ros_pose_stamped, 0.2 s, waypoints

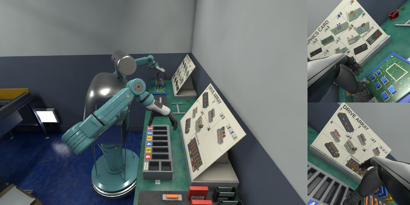R 339 -419 241, 0 0 -100, 94 -35 0, 96, tips 15 -12 123, 21 106 124, 4 106 125. L 523 457 103, 0 -1 -100, -98 19 0, 30, tips 15 -24 124, 24 -70 126, 6 -69 125. Base. Camera 221 -966 701, 13 85 -52, 99 -17 -3
right_pose: {position: {x: 0.3392, y: -0.4192, z: 0.2407}, orientation: {x: 0.821, y: 0.571, z: 0.000, w: 0.001}}
right_gripper: {position: 0.0960}
right_thumb: {thumb_x: 0.0150, thumb_y: -0.0120, thumb_z: 0.1231}
right_index: {index_x: 0.0212, index_y: 0.1057, index_z: 0.1242}
right_middle: {middle_x: 0.0040, middle_y: 0.1063, middle_z: 0.1253}
left_pose: {position: {x: 0.5225, y: 0.4566, z: 0.1028}, orientation: {x: 0.635, y: -0.773, z: 0.001, w: 0.003}}
left_gripper: {position: 0.0303}
left_thumb: {thumb_x: 0.0153, thumb_y: -0.0242, thumb_z: 0.1241}
left_index: {index_x: 0.0239, index_y: -0.0698, index_z: 0.1258}
left_middle: {middle_x: 0.0063, middle_y: -0.0694, middle_z: 0.1250}
base: {forward: 0.0000, left: 0.0000, turn_left: 0.000}

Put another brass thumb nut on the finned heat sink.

right_pose: {position: {x: 0.3392, y: -0.4194, z: 0.2407}, orientation: {x: 0.821, y: 0.571, z: 0.001, w: 0.001}}
right_index: {index_x: 0.0212, index_y: 0.1056, index_z: 0.1243}
left_pose: {position: {x: 0.5187, y: 0.4272, z: 0.1029}, orientation: {x: 0.634, y: -0.773, z: 0.001, w: 0.003}}
left_gripper: {position: 0.0307}
left_thumb: {thumb_x: 0.0154, thumb_y: -0.0248, thumb_z: 0.1242}
left_index: {index_x: 0.0239, index_y: -0.0699, index_z: 0.1259}
left_middle: {middle_x: 0.0063, middle_y: -0.0692, middle_z: 0.1243}
